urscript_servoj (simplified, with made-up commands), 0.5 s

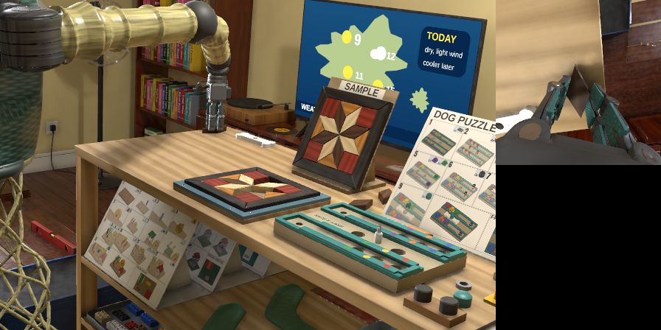R joints 95 -1 56 46 -62 -69 -105, 957 89 930, 0 0 -100, 56 83 0, 37. Torso joints 745. Base. Camera -739 -1576 1486, 72 64 -28, 68 -73 7
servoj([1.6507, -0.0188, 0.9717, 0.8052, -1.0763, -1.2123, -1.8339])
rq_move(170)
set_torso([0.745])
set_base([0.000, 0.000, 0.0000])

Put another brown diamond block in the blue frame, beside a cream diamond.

servoj([1.7400, 0.0654, 0.9864, 0.9649, -1.0874, -1.2192, -1.7371])
rq_move(255)
set_base([0.000, 0.000, 0.0002])
